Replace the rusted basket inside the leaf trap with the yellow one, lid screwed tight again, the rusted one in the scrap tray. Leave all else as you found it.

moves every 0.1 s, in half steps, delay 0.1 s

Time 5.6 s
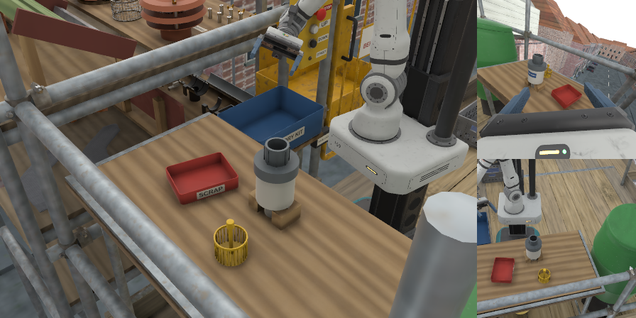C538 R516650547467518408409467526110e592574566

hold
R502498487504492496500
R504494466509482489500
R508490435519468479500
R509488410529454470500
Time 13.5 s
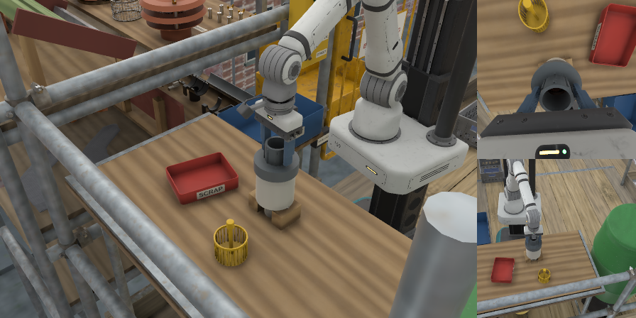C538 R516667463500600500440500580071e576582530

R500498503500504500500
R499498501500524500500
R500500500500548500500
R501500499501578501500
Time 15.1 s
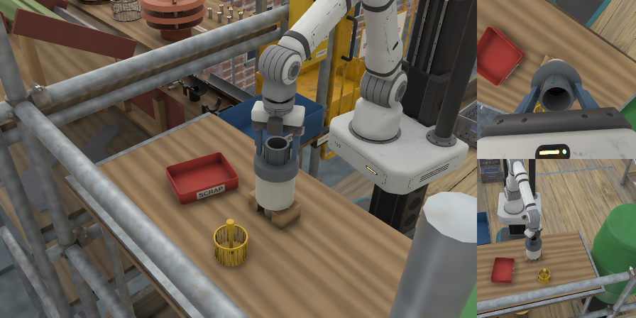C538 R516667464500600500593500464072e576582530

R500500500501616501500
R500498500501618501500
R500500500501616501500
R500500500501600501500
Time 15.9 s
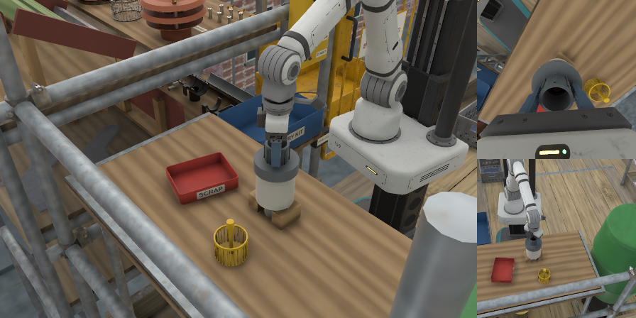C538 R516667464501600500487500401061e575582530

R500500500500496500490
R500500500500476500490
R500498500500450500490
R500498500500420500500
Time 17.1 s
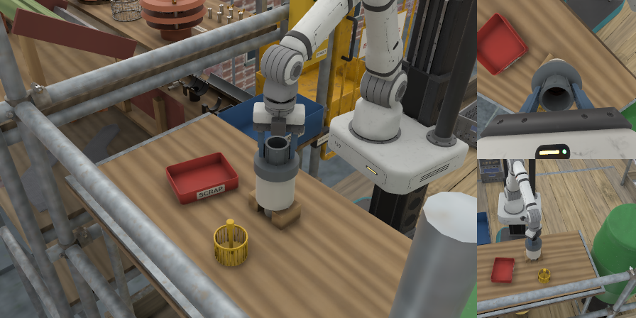C538 R516667463498600500600502502060e576581530

R501498501500382494500
R501498501502382493500
R501498501502382493500
R499498501502382493500
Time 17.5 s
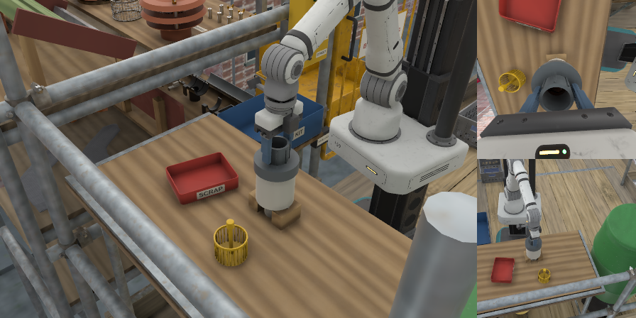C538 R516667463498600499563502577060e576581530

R499498501503382494500
R499498501503382494500
R499498501503386497500
R499498501503400497500
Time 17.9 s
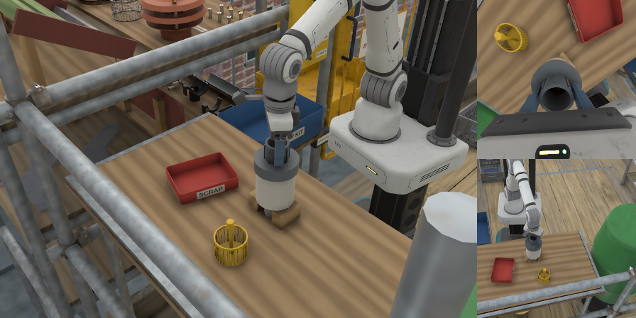C538 R516667463499600498483501599060e576581531

R499498501503422497500
R499498501503454497500
hold
hold
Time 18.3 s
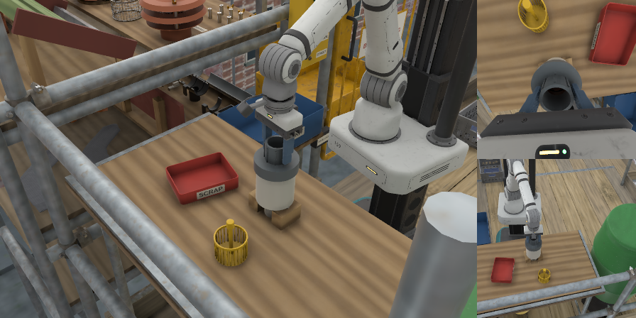C538 R516667464500600499440501580060e576581530

hold
R499498501503500500512
hold
hold
R501500499
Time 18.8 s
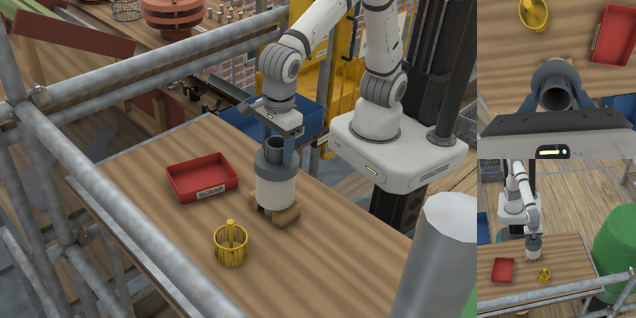C538 R516666464500600499440500580069e576581530

R501500499500514500500
R500500500500536500500
R500500500501566501500
R500500500501594501500
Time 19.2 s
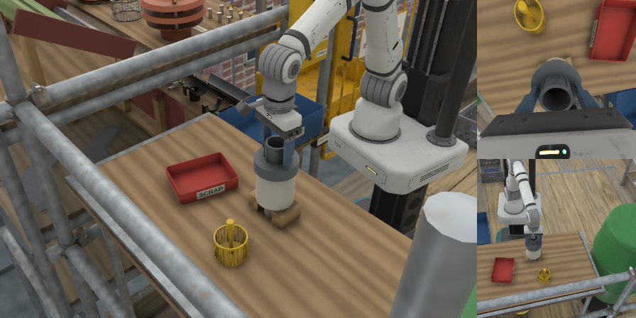C538 R516667464500600500450500586072e576582530

R500500500501610501500
R500500500501616501500
R500500500501618501500
R500498500501618501500
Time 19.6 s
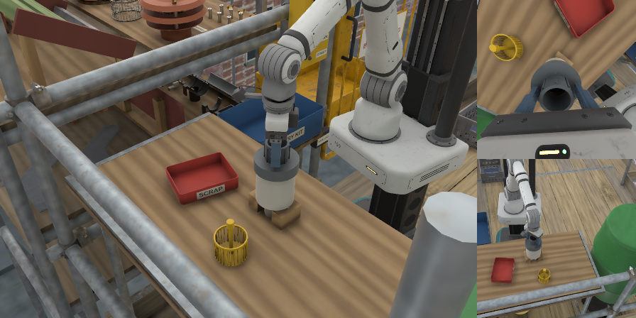C538 R516667464500600500522500598072e576582530

R501498501501620501500
R500500500501620501500
R500500500501618501500
R500500500501618501500
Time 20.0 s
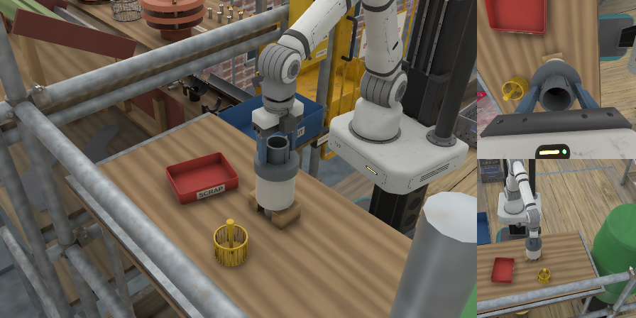C538 R516667464500600500589500546072e576582530

R500500500501618501500
R500500500501618501500
R500500500501618501500
R501498501501618501500
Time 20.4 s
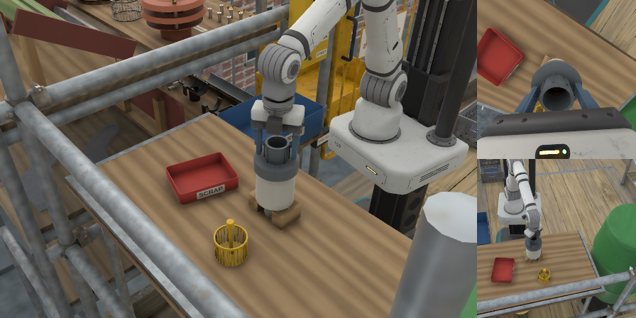C538 R516667464500600500593500463072e576582530

R501498501501618501500
R500500500501620501500
R500500500501610501500
R500500500501592501500
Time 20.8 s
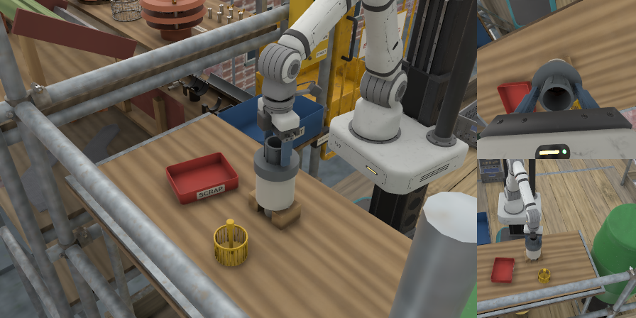C538 R516667464500600500532500405072e576582530

R500498500501562501460
R500500500500530500460
R500500500500508500460
R500500500500500500460
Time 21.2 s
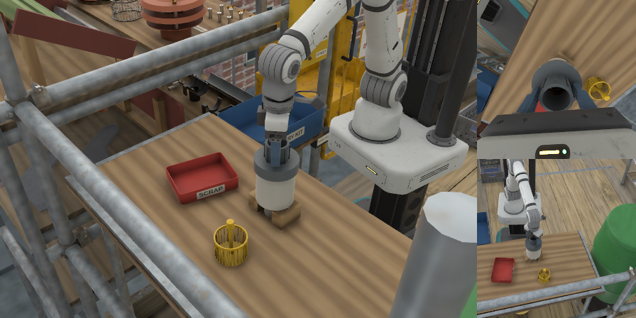C538 R516667464500600500485500401063e576582530

R500500500500498500490
R500500500500498500490
R500500500500488500490
R500500500500466500500
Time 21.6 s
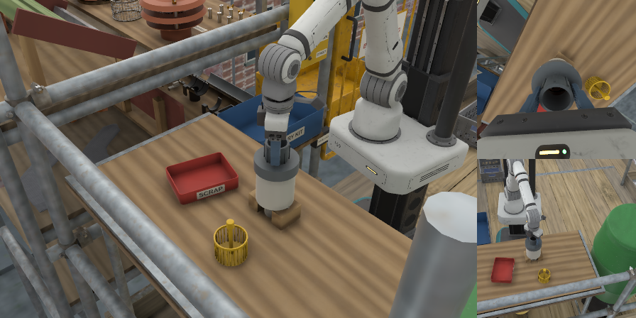C538 R516667464500600500485500401060e576582530

R500500500500438500500
R500498500499410499500
R500498500499392499500
R501498501500386497500
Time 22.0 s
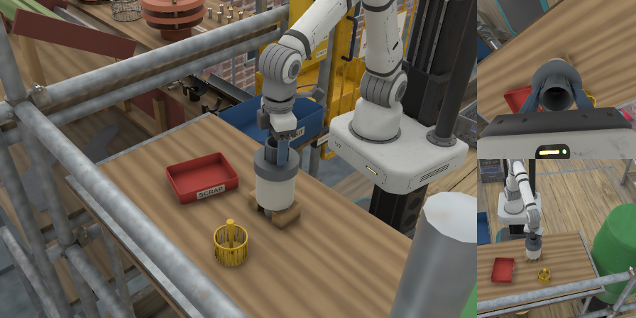C538 R516666463499600500536500407060e576582530

R501498501500384497500
R501498501499384496500
R501498501499386496500
R501498501499386496500
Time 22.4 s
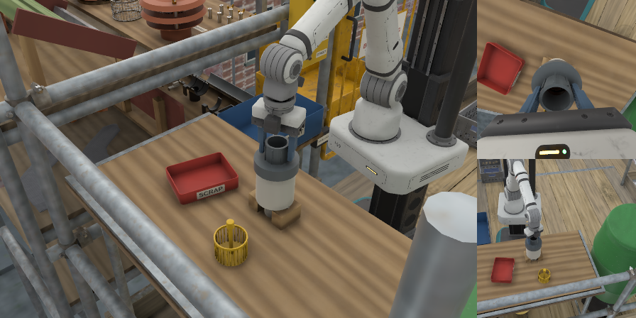C538 R516666463499600500593501464060e576581530

R501498501500384494500
R501498501500384494500
R500498503500384494500
R500498503502386493500
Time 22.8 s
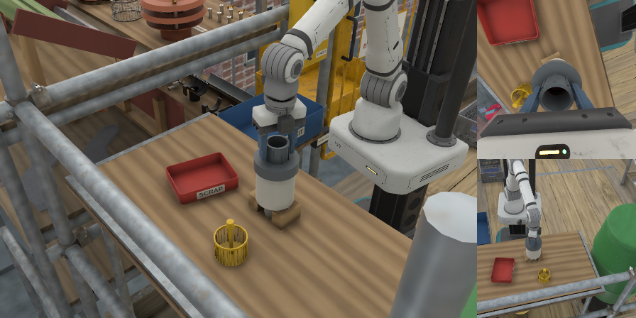C538 R516666463498600499589502546060e577581530

R500496503502386493500
R499494501503384494500
R499492501503394494500
R499490501503412497500
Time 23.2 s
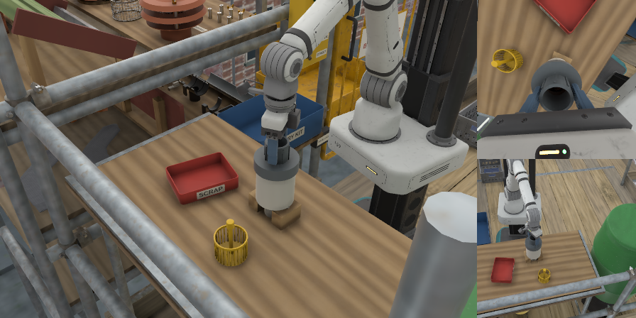C538 R516666463499600499526502597060e577581531

R499490501503440497500
R500492500503472497500
R500500500501492499500
hold
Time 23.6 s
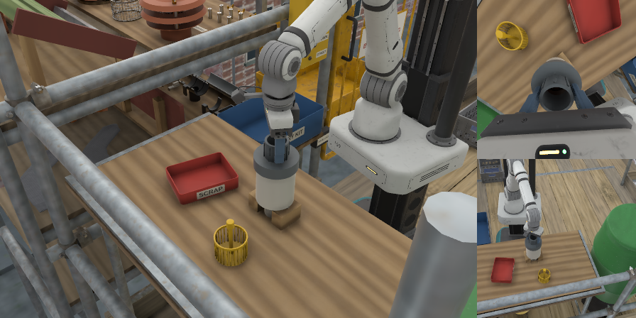C538 R516665463500600500490500600060e576581530

hold
R500478500
R501460499
R506456489500494500500
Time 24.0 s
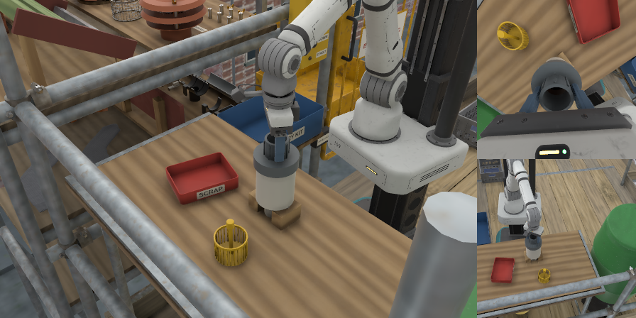C538 R516662464500600500490500599060e576581530

R512464475500486500500
R526476448500472500500
R542486425500458500500
R550496410500448500500
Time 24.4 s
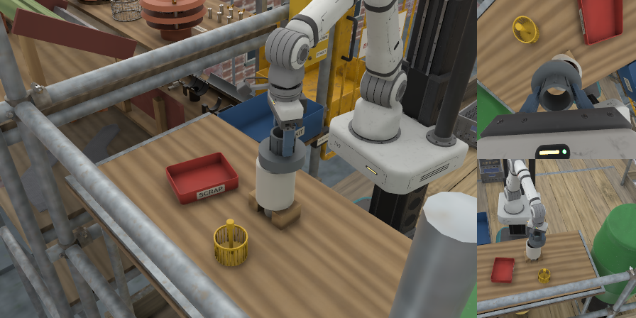C538 R520656456500600500475500597060e577582529

R551506408499446499500
R548522411499448499500
R546542418499452499500
R540564429499460499500
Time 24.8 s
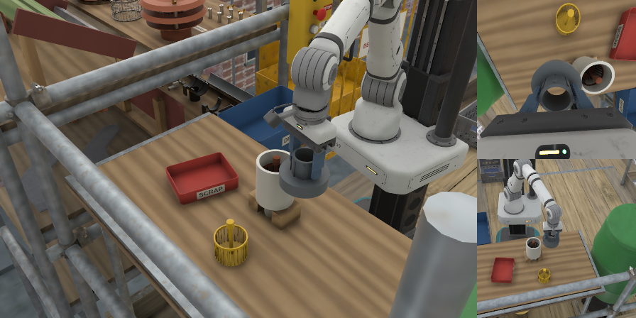C538 R531658437500600501441499580060e577586518

R532580443499468499500
R524594458499476499500
R516602471500482500500
R510604482499488501500
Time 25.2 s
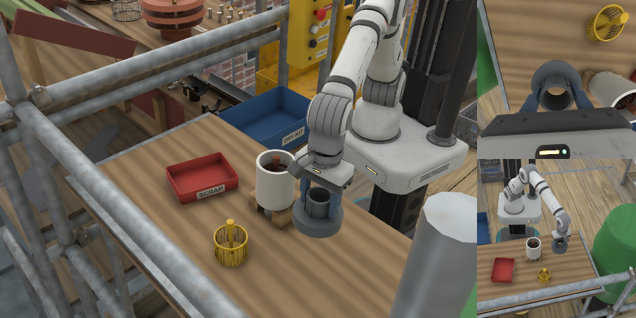C538 R537676426500600500424500565060e576592507

R506602489499494501500
R504590496
R501576499499498499500
R501552501
